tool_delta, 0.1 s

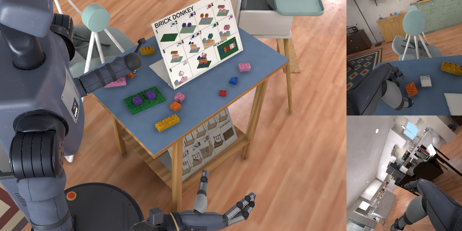R 118 783 435, 51 -7 86, 86 5 -51, 96, tips 15 -12 123, 21 106 124, 4 106 125, -13 107 122, -28 104 102. L -213 1173 1233, 20 91 37, 88 0 -48, 36, tips 15 -12 124, 15 -82 125, 7 -43 75, -10 -40 66, -22 -39 59. Base. Camera 1936, -1 77 64, 100 1 0

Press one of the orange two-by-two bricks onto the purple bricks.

R500500500500500500500 L499500499500501500501t500500500i500500500m500500500r500500499l500500500 B500500500
